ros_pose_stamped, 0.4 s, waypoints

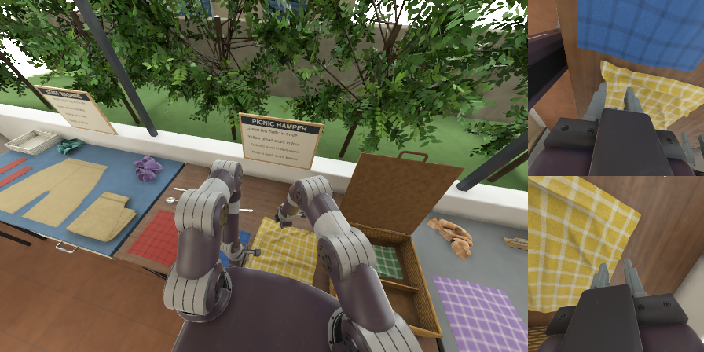R 473 47 93, 22 13 -97, 85 46 25, 30. L 227 171 90, 1 -17 -99, 100 0 1, 34. Base. Head 15 48. Camera 19 22 956, 64 17 -75, 26 -97 0
right_pose: {position: {x: 0.4726, y: 0.0474, z: 0.0928}, orientation: {x: 0.509, y: 0.851, z: 0.112, w: 0.063}}
right_gripper: {position: 0.0300}
left_pose: {position: {x: 0.2273, y: 0.1709, z: 0.0903}, orientation: {x: 0.704, y: 0.705, z: -0.059, w: 0.063}}
left_gripper: {position: 0.0344}
base: {forward: 0.0000, left: 0.0000, turn_left: 0.000}
head: {pan: 0.262, tilt: 0.839}

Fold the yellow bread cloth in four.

right_pose: {position: {x: 0.4389, y: -0.0319, z: 0.0951}, orientation: {x: 0.584, y: 0.807, z: 0.070, w: 0.042}}
right_gripper: {position: 0.0360}
left_pose: {position: {x: 0.2646, y: 0.1684, z: 0.0934}, orientation: {x: 0.707, y: 0.705, z: -0.037, w: 0.041}}
